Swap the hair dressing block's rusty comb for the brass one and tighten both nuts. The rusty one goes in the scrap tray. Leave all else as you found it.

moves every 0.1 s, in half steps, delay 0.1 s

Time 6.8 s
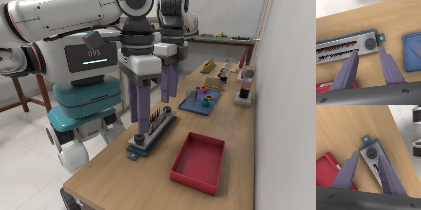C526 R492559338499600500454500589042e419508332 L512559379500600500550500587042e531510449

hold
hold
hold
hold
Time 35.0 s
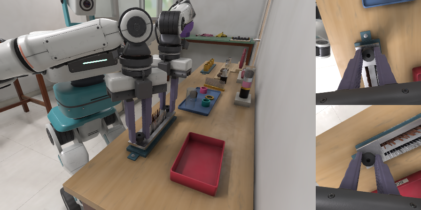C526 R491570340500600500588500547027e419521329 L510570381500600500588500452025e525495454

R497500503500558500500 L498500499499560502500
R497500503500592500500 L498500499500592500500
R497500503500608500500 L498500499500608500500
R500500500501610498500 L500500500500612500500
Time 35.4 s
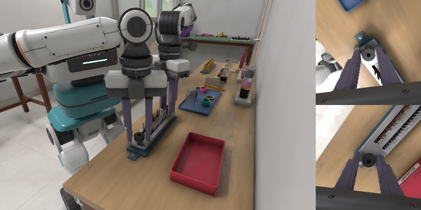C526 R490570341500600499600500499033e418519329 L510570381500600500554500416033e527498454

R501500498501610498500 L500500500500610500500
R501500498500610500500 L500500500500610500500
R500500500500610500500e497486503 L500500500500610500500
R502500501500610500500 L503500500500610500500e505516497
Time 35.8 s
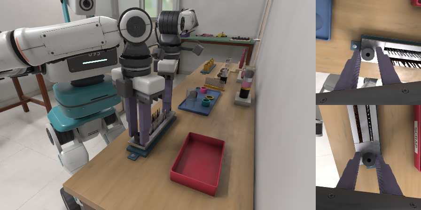C526 R490570341500600500559500419033e418517329 L510570381500600500464500407033e530504454

R500500500500610500500 L500500500500610500500
R500500500500610500500 L500500500500610500500
R500500500500610500500 L500502500500610500500
R500500500500610500500 L500500500500608500500
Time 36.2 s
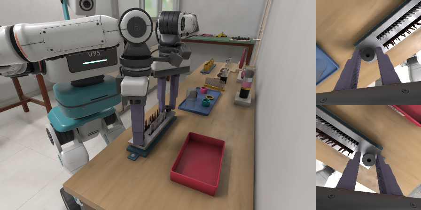C526 R490570341500600500491500400033e417515330 L510570381500600500411500454033e531507453

R500500500500610500500 L500500500500608500500
R500500500498610499500 L500500500500610500500e503510500
R500500500498610499500 L500500500500610500500
R500500500500610500500 L500500500500610500500
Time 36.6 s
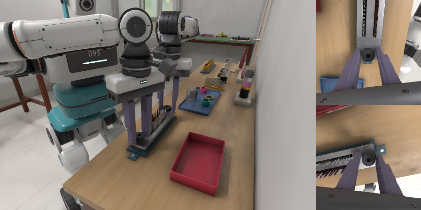C526 R491570341500600500420500440033e417513330 L510570381500600500406500534033e532511452

R500500500500610500500 L500500500500610500500
R500500500500608500500e499484504 L500500500500610500500
R500500500500608500500 L500500500500610500500
R500500500500610500500 L500500500500610500500
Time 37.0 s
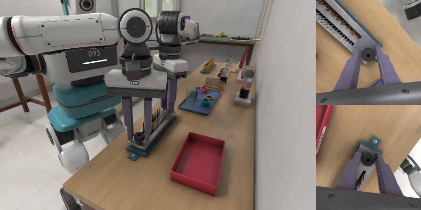C526 R490570341500600500402500518033e417511331 L510570381500600500462500592033e533514452

R500500500501610498500 L500502500500610500500
R500500500500602500500 L500500500500602500500e501506498
R500500500500564500500 L500500500500564500500
R500500500500524500500
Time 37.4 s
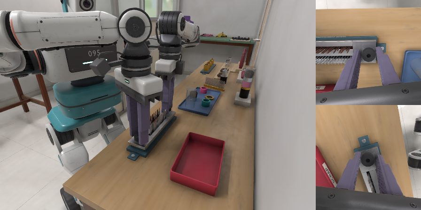C526 R491570341500600500441500581033e416508331 L510570381500600500536500593033e533517451

hold
hold
R500500500500490500467 L500500500500492500467
R500500500500474500500 L500500500500476500500
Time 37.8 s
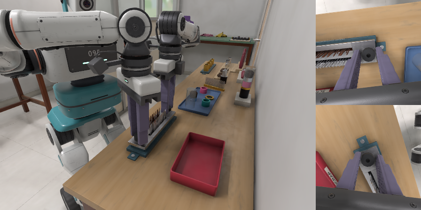C526 R490570341500600500444500583033e416508331 L510570381500600500539500592033e533517451

R500500500500438500500 L500500500500442500500
R500500500500402500500 L498500499500408500500
R500500500500386500500 L498500499500392500500
R499500502500382500500 L500500500500390500500
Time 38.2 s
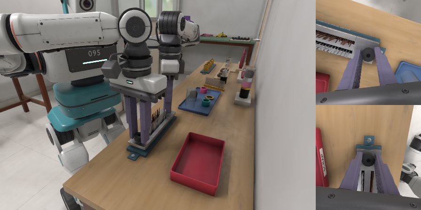C526 R491570341500600500405500532026e416510331 L510570381500600500479500598027e533515451

R499500502500382500500 L500500500500390500500e496482505
R499500502499382502500 L500500500500390500500
R499500502500382500500 L500500500500390500500
R499500502500382500500 L500500500500390500500
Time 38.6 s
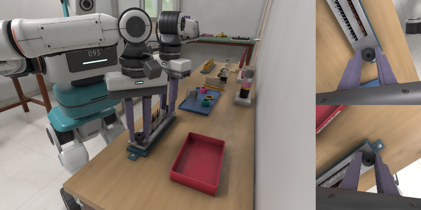C526 R491570341501600500416500446026e417513330 L510570381500600500414500550027e532512452

R499500502499382502500 L498500499500390500500
R499500502499382502500e503504500 L498500499500390500500e495480503
R499498502500382500500 L498498499500390500500
R499498502500382500500 L498498499500390500500
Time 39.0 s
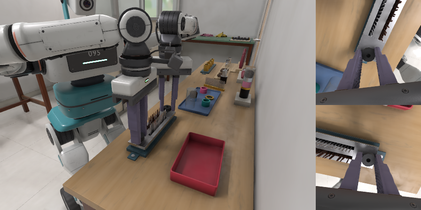C526 R491570341500600500488500401026e417515329 L510570381500600500405500470027e531508453

R499498502500382500500 L498498499500390500500
R500498503500382500500 L498498499500390500500
R500496503500382500500 L498498499500392500500e491476505
R500496503500382500500 L498496499500392500500
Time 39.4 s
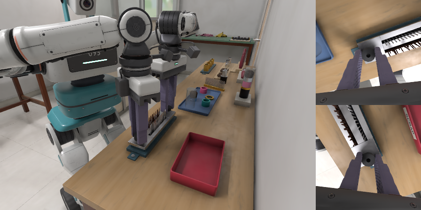C526 R491570340500600500561500421026e417517329 L510570381500600500448500414027e531506453

R500496503500382500500 L498496499500390500500
R499496502500382500500 L498496499500390500500
R499498502500382500500 L498496499500390500500
R499500502500390500500 L498494499500390500500
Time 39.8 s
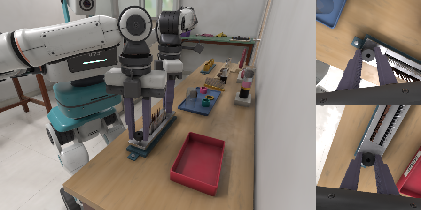C526 R491569341500600500600500508026e418519329 L510570381500600500537500407027e528500454

R499500502500432500500 L498496499500390500500
R499500502502476501500 L498498499498398499500e486474504
L498498499500436500500
R499500502500500500500
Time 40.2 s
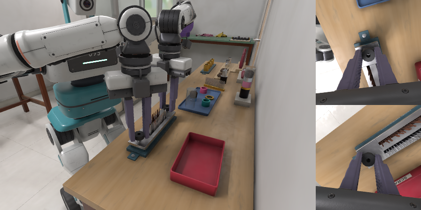C526 R491569341500600500592500538026e418519329 L510569381501600500586500450027e526496454

L500500500499496502500
hold
hold
R499488502502512501500 L500488500500520500500
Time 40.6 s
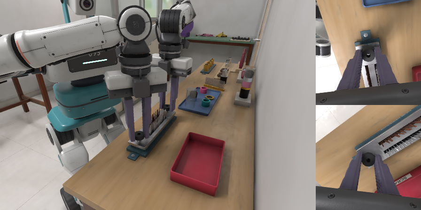C526 R491569341501600500592500539026e418519329 L510569381500600500589500454027e526496454

R499478502502524501500 L501476498500540500500
R496474492500534500500 L508474496500558500500
R491478480500544500500e484470500 L518480494500570500500
R484490466500550500500e475468495 L529490487500574500500
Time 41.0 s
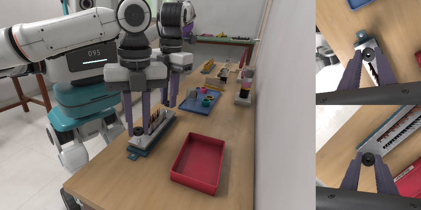C526 R489565339500600500599500515026e417515329 L512564380499600500563500422027e526497454

R480500455500550500500e472484490 L537500483500574497500
R476506450500550500500 L541508482500576497500
R476508450500552500500 L542508480500576500500
R478510454498552499500 L541508482500576500500
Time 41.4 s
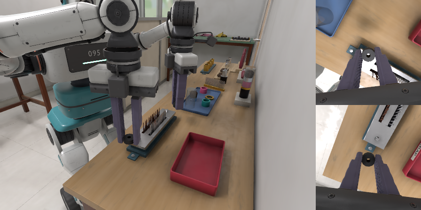C526 R485565330500600500598500481026e413513327 L519565377500600500518500402027e528501452

R480516458500552500500 L538510482498576499500
R484526469500550500500 L533516485498576499500
R490536481499548502500 L524524489500576500500
R496538492499544502500 L515534494500576500500
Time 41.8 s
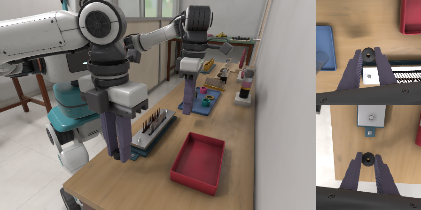C526 R481570322500600500584500445026e408515325 L527568373499600500462500408027e529506449

R500536497500536500500 L507538498498574499500e507518501
R500530500500524500500 L501534498498562499500
R500520500500514500500 L500528500500546500500
R500514500 L500524500500526500500
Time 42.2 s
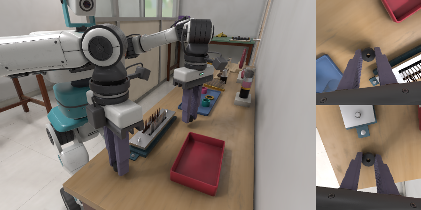C526 R481577321500600500568500426026e407519324 L528576373500600500420500440027e530512448

R500512500501502498500 L499520502
R500508500 L499512502
L500504500
hold
